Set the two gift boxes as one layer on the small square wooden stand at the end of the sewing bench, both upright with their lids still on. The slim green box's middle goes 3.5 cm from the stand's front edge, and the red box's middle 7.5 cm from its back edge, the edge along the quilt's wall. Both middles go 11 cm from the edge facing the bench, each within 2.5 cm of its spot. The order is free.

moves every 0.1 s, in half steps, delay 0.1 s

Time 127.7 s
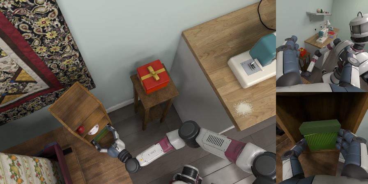C570 R454806302426519565566500575078t500451645i523546646m500546647r477546647e562761296 L494642211565511575576497435126t500576645i523426647m500426647r477426647e505656108

R502490499i500495500m500496500
R510486492
R520488483
R531492473e521512506
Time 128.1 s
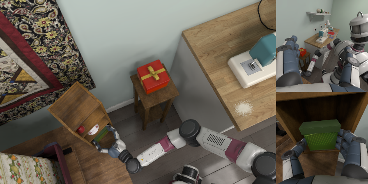C570 R456804301426519565566500575077t500451645i523545647m500546647r477545647e563761297 L494642211565511575576497435126t500576645i523426647m500426647r477426647e505656108

R537494467
R533496472
R521500480
R509500491
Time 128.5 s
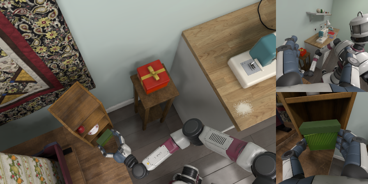C570 R463803295426519565566500575077t500451645i523545647m500545647r477545647e567763299 L494642211565511575576497435126t500576645i523426647m500426647r477426647e505656108

hold
R500500500
hold
R500500500
R508498506501500497500
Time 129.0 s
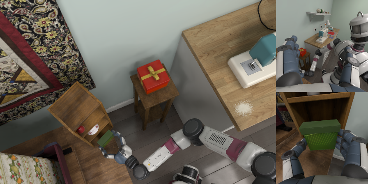C570 R463803294426519565566500575077t500451645i523545647m500545647r477545647e567764299 L494642211565511575576497435126t500576645i523426647m500426647r477426647e505656108

R521494512504498494500
R541488522509496489500
R557482532511494484500
R573476541516492480500e536446583
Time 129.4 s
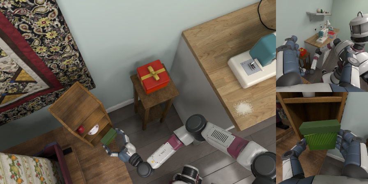C570 R470801297426521564564493576077t500451645i523545647m500545647r477545647e571762304 L494642211565511575576497435126t500576645i523426647m500426647r477426647e505656108

R586474549522492476500e521414594
R593478558521496474500e518404587
R594482561518500477500e523414570
R591486565513504483500e537436555
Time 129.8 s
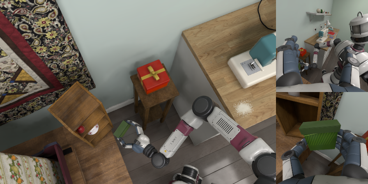C570 R487796308427524564558472577077t500451645i523545647m500545647r477545647e577748321 L494642211565511575576497435126t500576645i523426647m500426647r477426647e505656108

R587490566506510487500
R585496571496516495500
R583502573491518503500
R580508575486522509500
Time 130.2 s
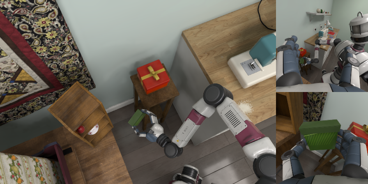C570 R506795322434528569561467572077t500451645i523545647m500545647r477545647e587737332 L494642211565511575576497435126t500576645i523426647m500426647r477426647e505656108

R576512576485526513500
R570518578485528518500e559494512
R566520577486530521500e551500506
R560524573490530522500
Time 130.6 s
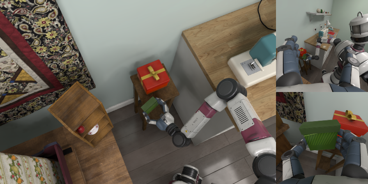C570 R522798339444530578576482562077t500451645i523545647m500545647r477545647e601734336 L494642211565511575576497435126t500576645i523426647m500426647r477426647e505656108

R554526568497528522500
R542528558500526519500
R530528547503524516500
R518524530504518511500
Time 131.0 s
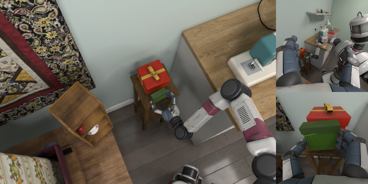C570 R532803353456524587589496546077t500451645i523545647m500545647r477545647e606735336 L494642211565511575576497435126t500576645i523426647m500426647r477426647e505656108

R508516516502512506500
R504508505501506502500
hold
hold
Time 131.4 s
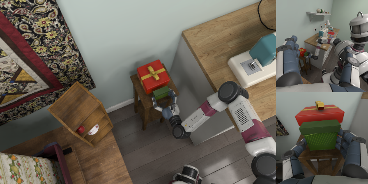C570 R534806356462521590592500539077t500451645i523545647m500545647r477545647e604738335 L494642211565511575576497435126t500576645i523426647m500426647r477426647e505656108

hold
R498502501
R498508501
R500512500
R502512499
R500512500
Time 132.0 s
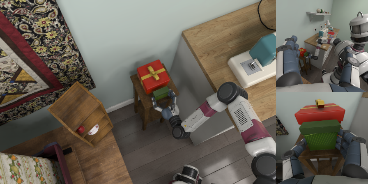C570 R534808356462521590592499539077t500451645i523545647m500545647r477545647e604739334 L494642211565511575576497435126t500576645i523426647m500426647r477426647e505656108

R500498500
R500498500
hold
hold
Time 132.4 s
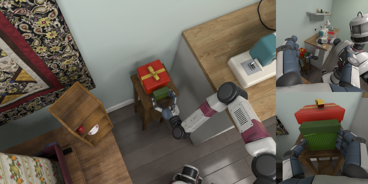C570 R534808356462521590592499539077t500451645i523545647m500545647r477545647e603739334 L494642211565511575576497435126t500576645i523426647m500426647r477426647e505656108

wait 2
Rt500504500i500498500m500498500r500498500
Rt500501500i500499500m500499500r500499500
Rt500499500i500501500m500501500r500501500
Rt500497500i500503500m500503500r500503500
Rt500496500i500504500m500505500r500504500
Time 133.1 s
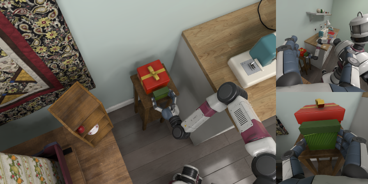C570 R534808356462521590592499539079t500449645i523546647m500546647r477546647e603739334 L494642211565511575576497435126t500576645i523426647m500426647r477426647e505656108

Rt500493500i500508500m500508500r500508500
Rt500493500i500509500m500508500r500509500
Rt500495500m500506500
Rt500498500
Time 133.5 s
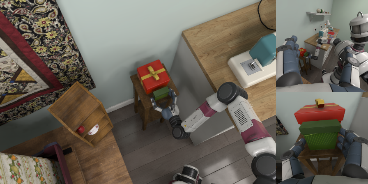C570 R534808356462521590592499539093t500443645i523554647m500554647r477554647e603739334 L494642211565511575576497435126t500576645i523426647m500426647r477426647e505656108

hold
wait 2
R503498497
R506496487
R511490471497500499500
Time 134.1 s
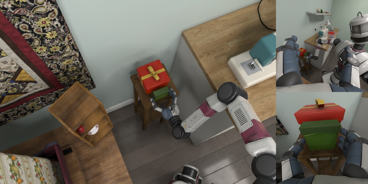C570 R534808356462521590592499539096t500442645i523556647m500556647r477556647e604739334 L494642211565511575576497435126t500576645i523426647m500426647r477426647e505656108

R518478454493500498500
R522464446491500497500
R521452449491500497500
R518450458492500496500
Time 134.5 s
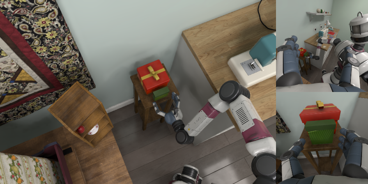C570 R538803347462526589592500539096t500442645i523556647m500556647r477556647e606737336 L494642211565511575576497435126t500576645i523426647m500426647r477426647e505656108

R511464471493500498500
R506478485
hold
hold
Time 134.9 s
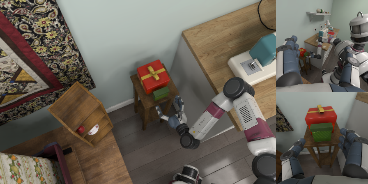C570 R541795341462531587592500539096t500442645i523556647m500556647r477556647e609733337 L494642211565511575576497435126t500576645i523426647m500426647r477426647e505656108

hold
R499500498
hold
hold
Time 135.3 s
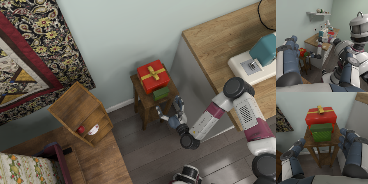C570 R541795341462530588592500539096t500442645i523556647m500556647r477556647e609733337 L494642211565511575576497435126t500576645i523426647m500426647r477426647e505656108

hold
hold
hold
hold
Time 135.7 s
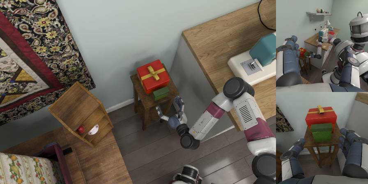C570 R541795341463530588592500539096t500442645i523556647m500556647r477556647e608733337 L494642211565511575576497435126t500576645i523426647m500426647r477426647e505656108

hold
hold
hold
hold
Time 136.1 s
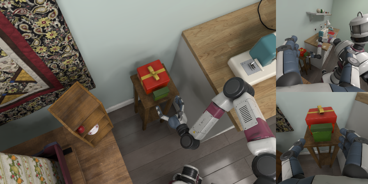C570 R541795341463530588592500539096t500442645i523556647m500556647r477556647e608733337 L494642211565511575576497435126t500576645i523426647m500426647r477426647e505656108

done
